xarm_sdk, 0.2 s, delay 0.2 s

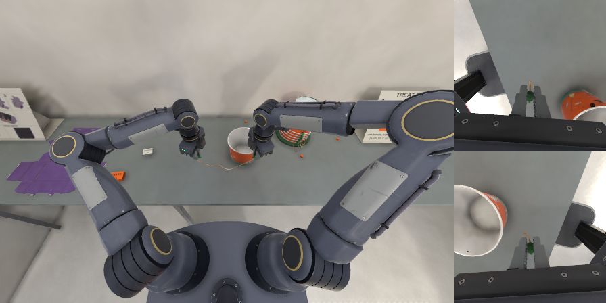R 421 -122 222, 0 0 -100, -94 -34 0, 10. L 422 127 223, 0 0 -100, 94 -34 0, 10. Base. Head 0 54. Camera 46 0 776, 58 0 -81, 0 -100 0
right.set_servo_cartesian([421.2, -122.4, 222.4, -180.0, 0.1, -70.0])
right.set_gripper_position(78)
left.set_servo_cartesian([422.1, 127.1, 222.5, 179.9, -0.1, 70.1])
left.set_gripper_position(79)
base.move(0.0, 0.0, 0.0)
head.move(-0.1, 54.4)

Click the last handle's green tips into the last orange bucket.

right.set_servo_cartesian([439.0, -156.6, 202.9, -180.0, 0.1, -77.0])
right.set_gripper_position(0)
left.set_servo_cartesian([444.9, 104.9, 206.9, 180.0, -0.1, 75.1])
left.set_gripper_position(0)
head.move(0.0, 54.4)
